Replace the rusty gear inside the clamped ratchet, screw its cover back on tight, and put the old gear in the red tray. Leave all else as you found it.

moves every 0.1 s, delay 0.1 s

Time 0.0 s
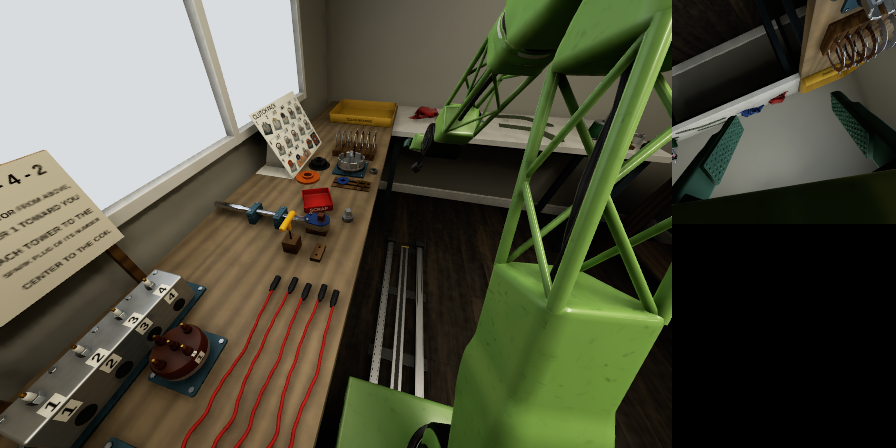C542 R578583453512546588404484522104e561473315 E515542

hold
R500497500
R500490500e500491500
R500482500e500482500
R500477500e500478499
R500476500e500479498
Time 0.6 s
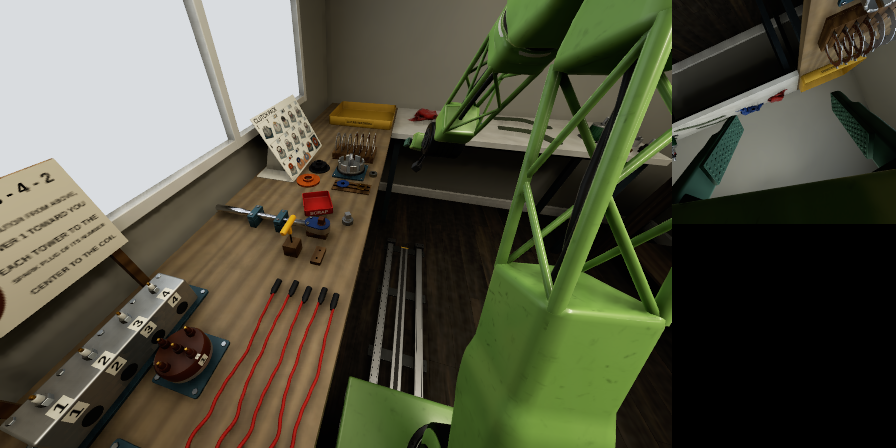C542 R578583453512546588404484522104e561474315 E515542

R500477500e500479498
R500481500e500480501
R500488500e501482505
hold
hold
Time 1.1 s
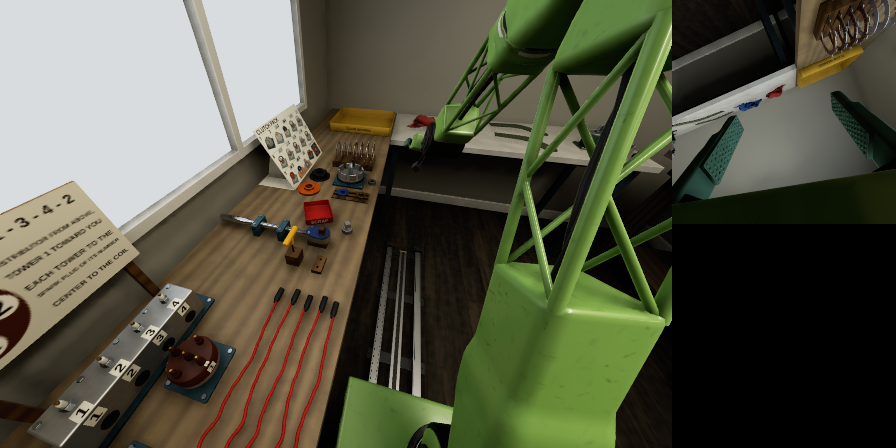C542 R578584453512546588404484522104e561474315 E515542

hold
R500498500
hold
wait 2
R500500500500500501500
R500500499500501502500
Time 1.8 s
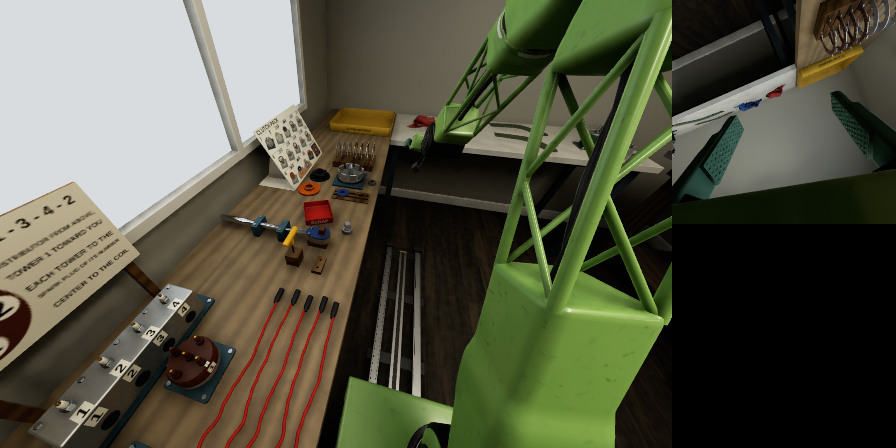C542 R578583453512546588404484522104e561473315 E515542

R500500499500502503500
R499500498500502503500
R499500498500502504500
R499500498500502505500
R499501498500503506500
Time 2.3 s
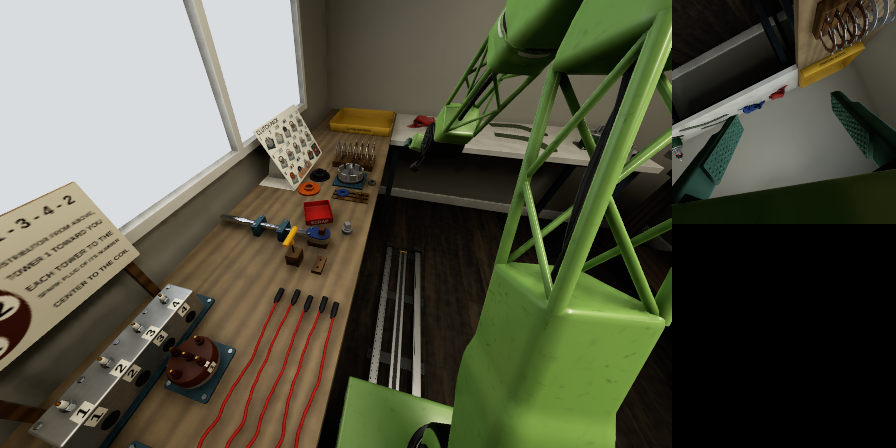C542 R578584452512547588406478525104e561473315 E515542

R499501497499503507500
R499500496499504508500
R499500496500504508500
R498501496500505509500
R499501496500505510500
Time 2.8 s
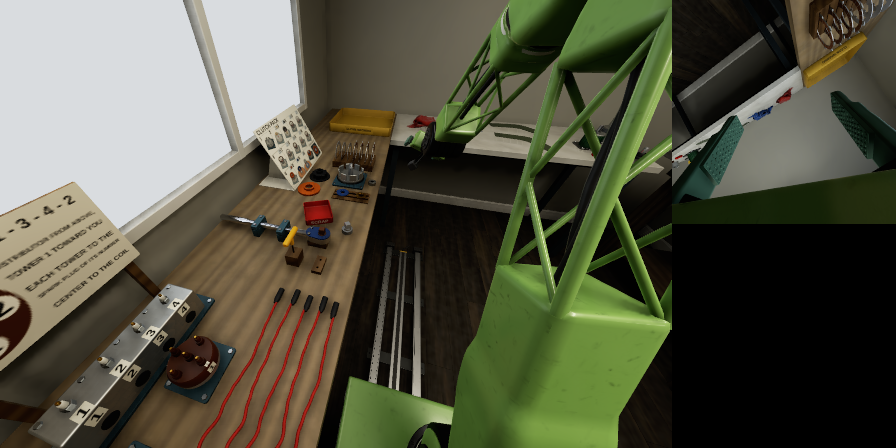C542 R577584451511549587411466531104e561472313 E515542

R499500495499505510500
R499501495499506511500
R498501494499507511500
R498502494499507512500
R498501494500507513500
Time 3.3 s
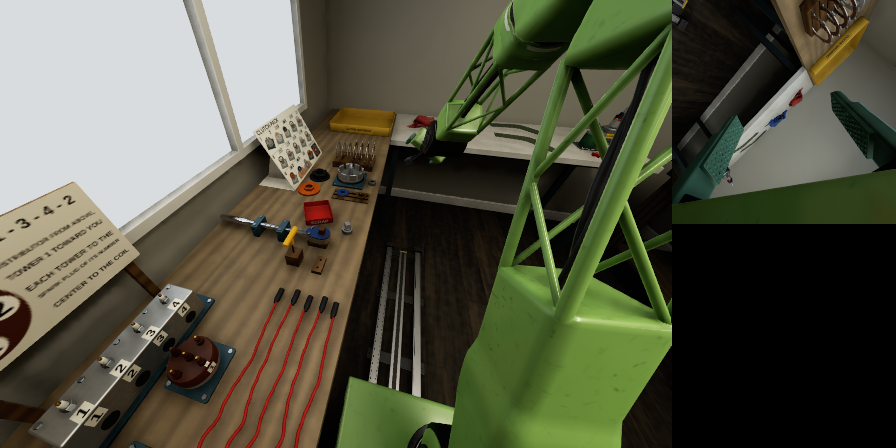C542 R576584448511552585424449541104e560472311 E515542

R498502494500508513500
R498501493499509514500
R498501493499509514500
R498501493499509514500
R498501493499509515500
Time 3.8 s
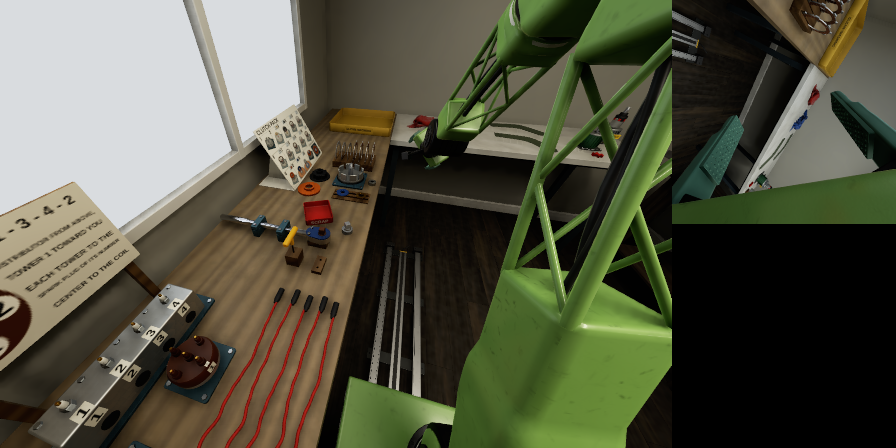C542 R575585444510555583447433552104e560470309 E515542

R498501492499510515500
R498501491499511515500
R497501492499511516500
R498502491498511516500
R498502491498511516500
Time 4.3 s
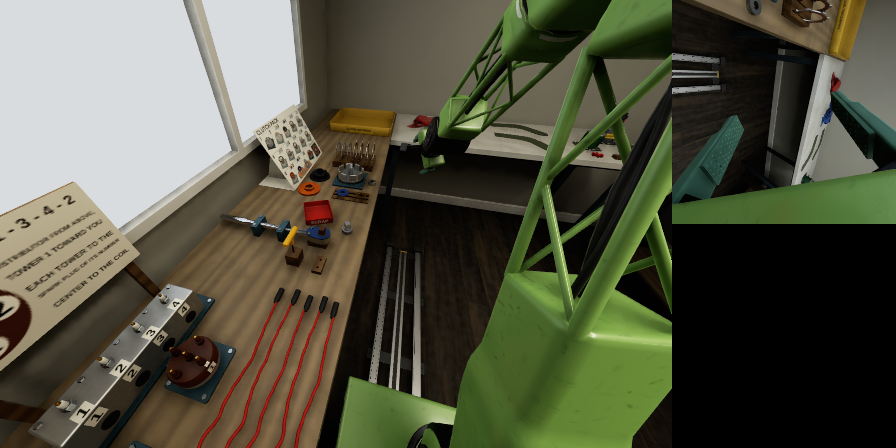C542 R574586440509560580481423560104e559469305 E515542

R497501491499512516500
R498501491499513516500
R497502490498513516500
R498501490498513516500
R498501490499513516500
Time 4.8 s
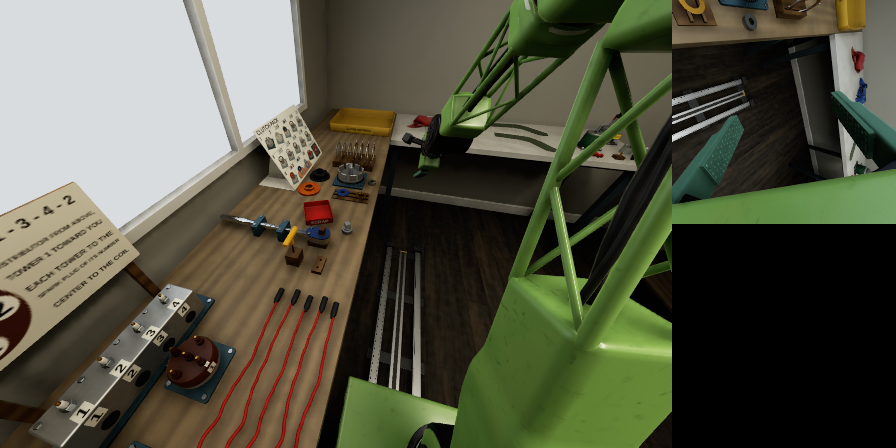C542 R573587435509565576520424562104e559468302 E515542

R498502490499513516500
R498501490498514516500
R497501490498514516500
R497501490498514516500
R498501490498514515500
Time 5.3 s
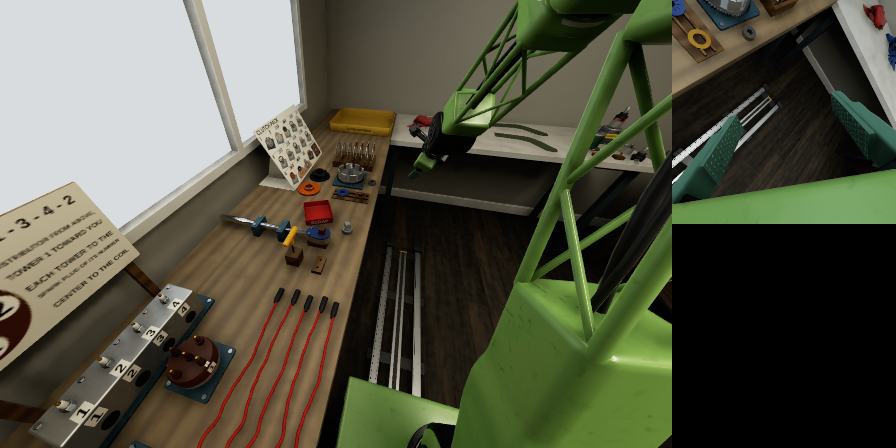C542 R571587429507569572557438554104e558466298 E515542

R498501490498515515500
R498501489498515515500
R498501489498515514500
R498501489498515514500
R498501490498515513500
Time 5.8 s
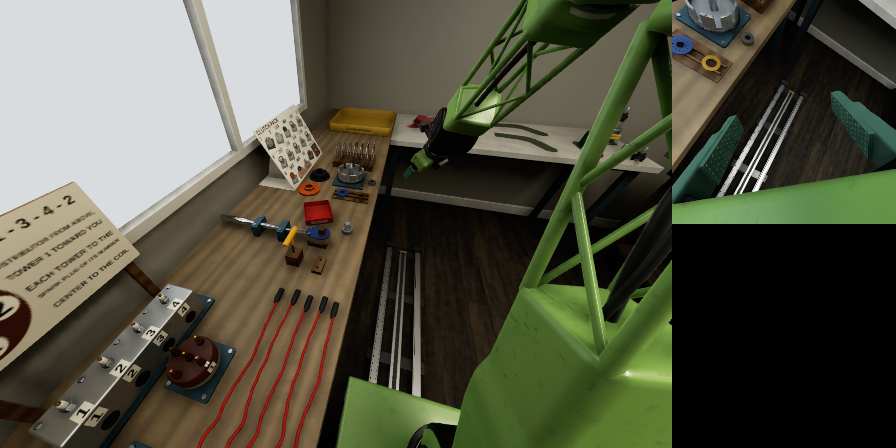C542 R570588423506574567585461535104e558465294 E515542

R498501490498514513500
R498501490498515512500
R498501490498515512500
R498501491498514512500
R498501491498514511500
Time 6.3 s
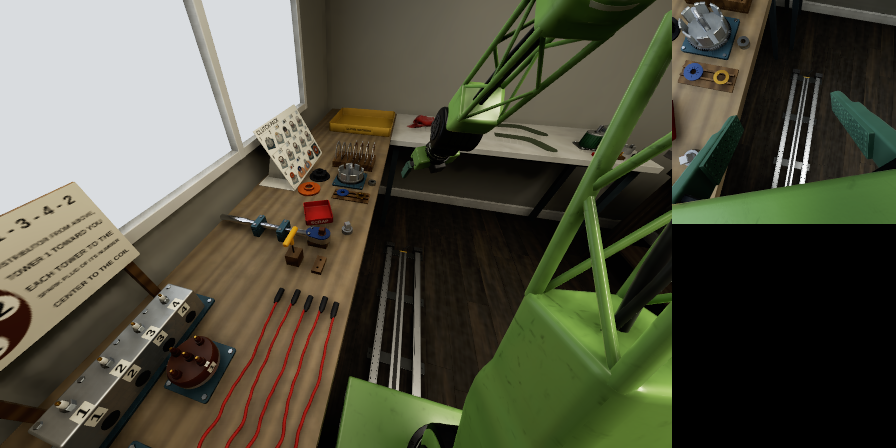C542 R569588417506577563598485509104e557464290 E515542

R499501491498514511500
R499500491498513511500
R499500491498513510500
R498500491499513509500
R498501492499512509500
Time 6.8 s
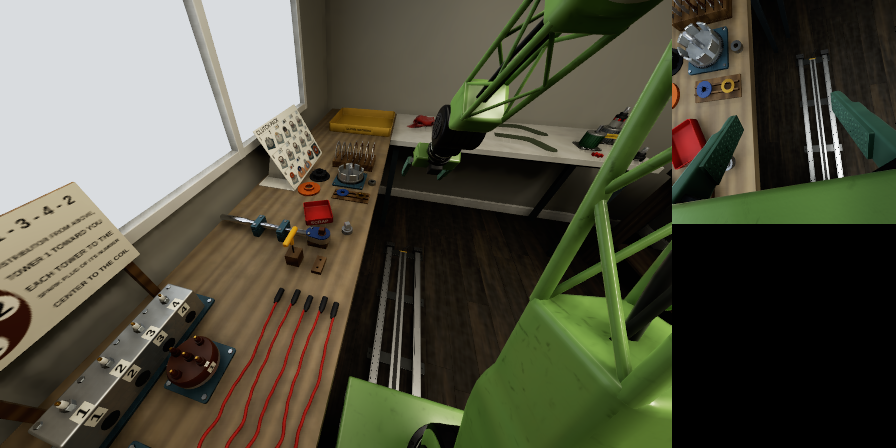C542 R568589412505581559598506483104e557463287 E515542

R499501492498511509500
R499501493498511508500
R499500493499511507500
R499500493499510507500
R499500493498509506500
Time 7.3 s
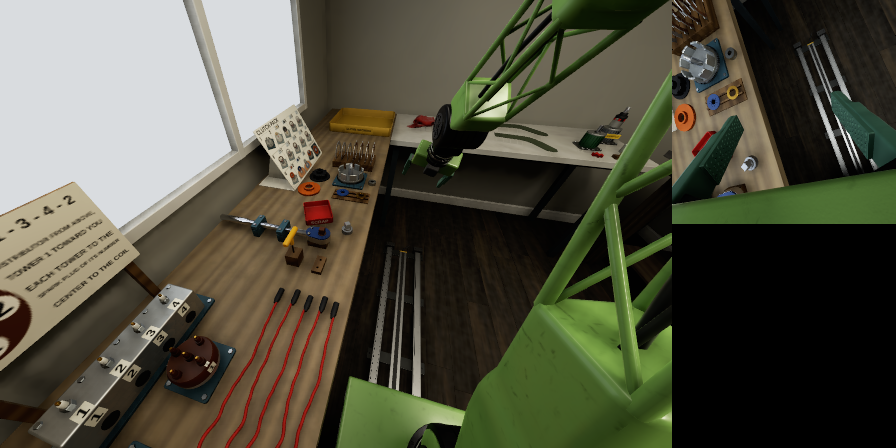C542 R568589408505583556590521461104e557463284 E515542

R499501494498509506500
R499501495499508506500
R499500495499507505500
R499500495499507504500
R499500496499506504500
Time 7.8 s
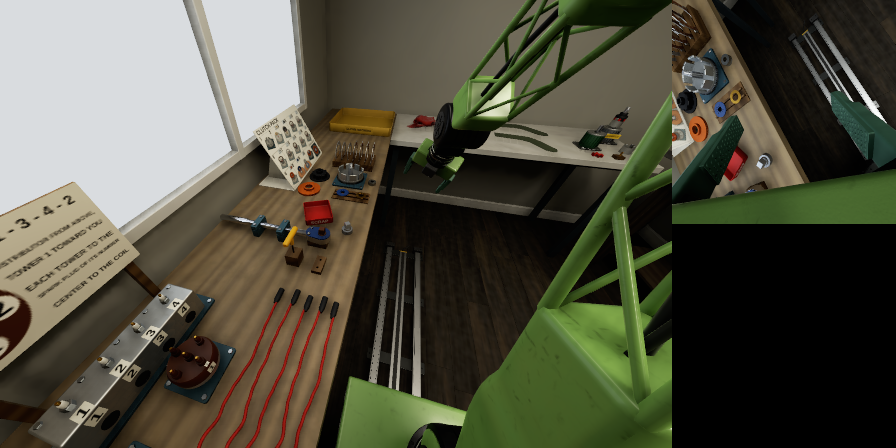C542 R567589405504585553580529447104e556462282 E515542

R500500497499505503500
R500500498500505503500
R500500498500504502500
R500500498499503502500
R499500498
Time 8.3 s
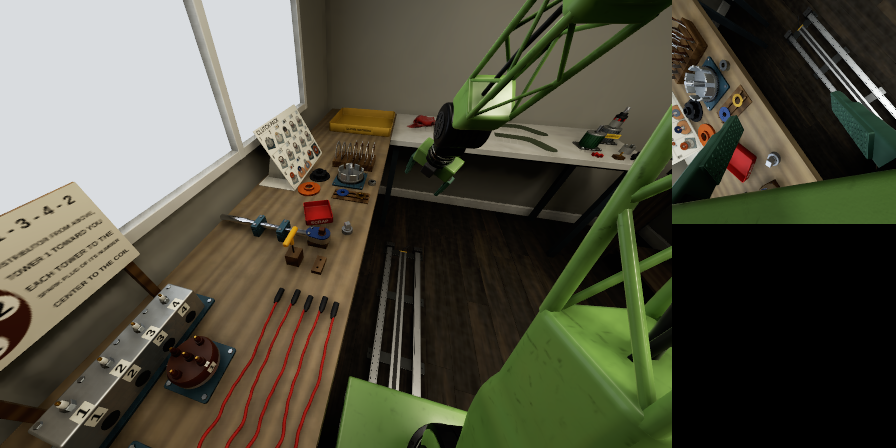C542 R567589403505585552572533439104e556462281 E515542

R500501499500501501500
hold
R500500500
hold
hold
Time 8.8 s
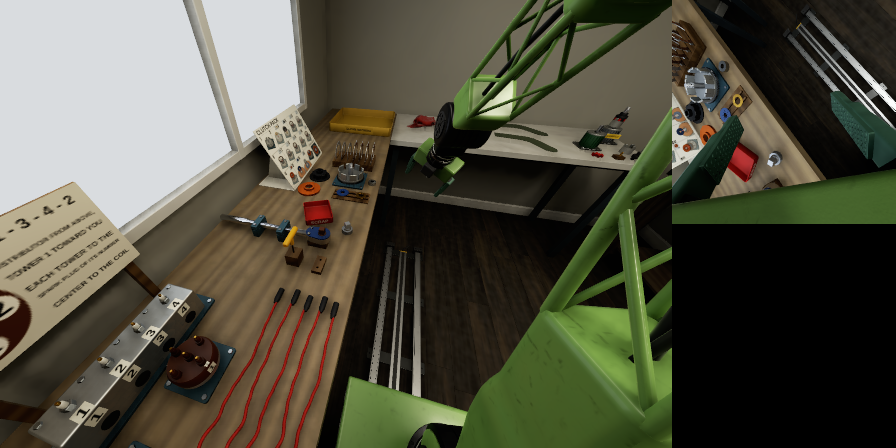C542 R567589403504586551570534437104e556462281 E515542

hold
B499500503
B495500512
B490500525
B484500539
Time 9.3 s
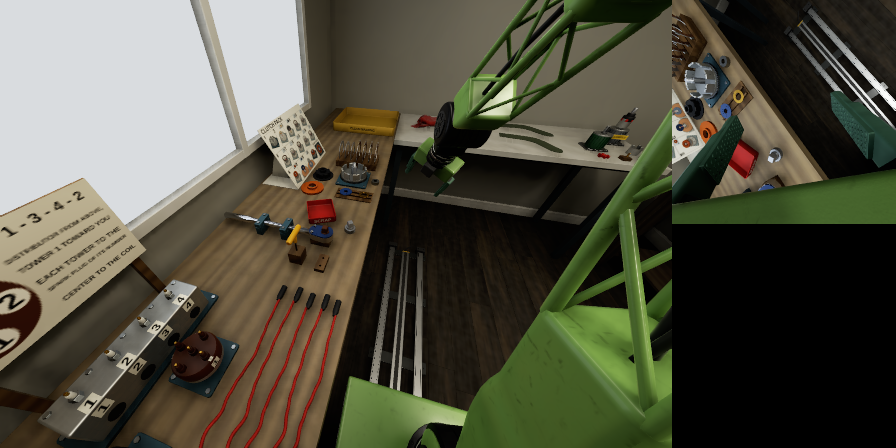C542 R567589403504586551570534437104e557462281 E515542

B480501552
B477502561
B474503567
B473505571
B474507572
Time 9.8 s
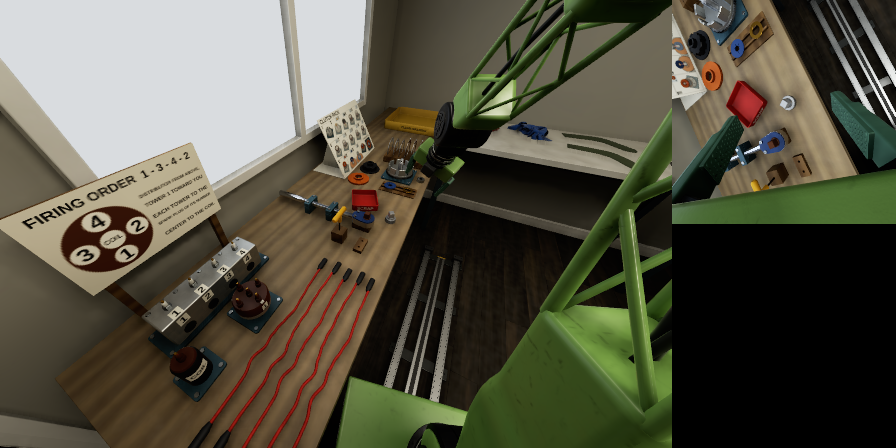C542 R567589403504586551570534437104e558462282 E515542

B476507569
B478507564
B482508556
B487507545
B491505532
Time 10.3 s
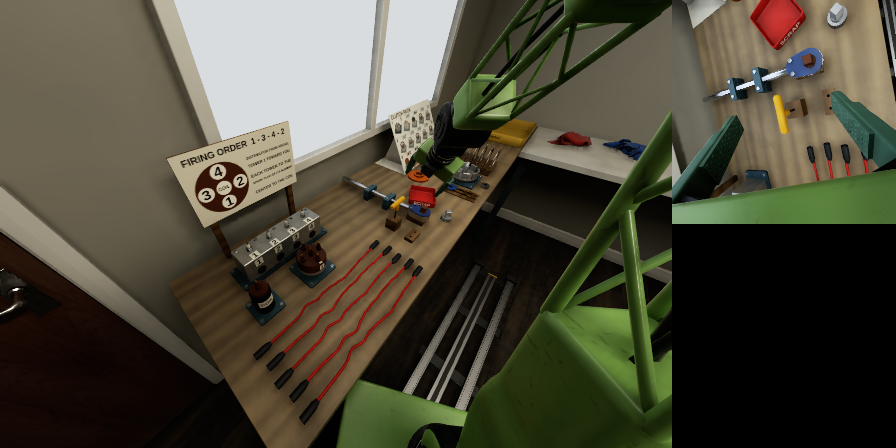C542 R567589402505586551570534437104e558462281 E515542

B495503518
hold
hold
B500500500 E499500
E486498
